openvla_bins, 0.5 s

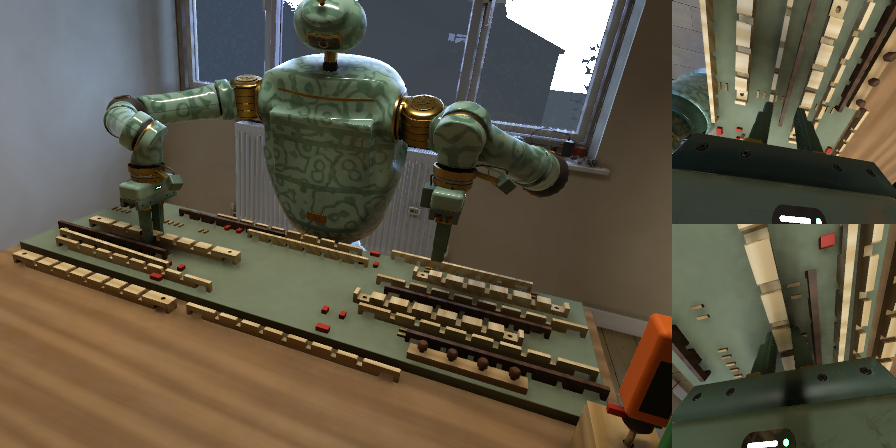R -391 19 931, -8 92 39, -34 34 -87, 21. L 182 46 766, -8 92 39, -36 34 -87, 30. Base. Camera 1231, 8 -92 -39

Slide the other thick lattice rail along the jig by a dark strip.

83 95 133 129 130 128 0 128 128 128 128 128 128 70 128 128 128
